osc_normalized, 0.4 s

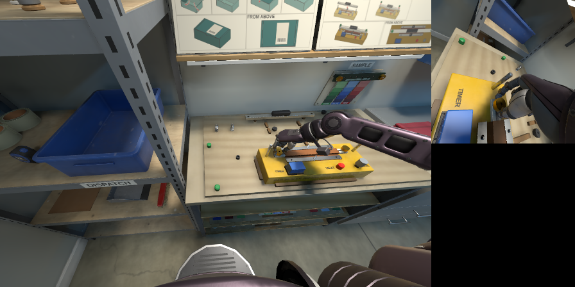R 452 -278 105, 0 -1 -100, 56 83 0, 3, tips 2 29 105, 23 52 106, 5 37 58, -8 34 52, -18 35 47. Base. Camera 128 -9 543, 66 -4 -75, -7 -100 0

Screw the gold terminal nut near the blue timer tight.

[0.000, 0.000, 0.000, 0.000, 0.000, 0.000, 0.99, 0.026, 0.003, -0.015, -0.018, 0.003, -0.006, 0.000, 0.000, 0.000, 0.000, 0.000, 0.000, 0.000, 0.000, 0.000, 0.000, 0.000, 0.000]
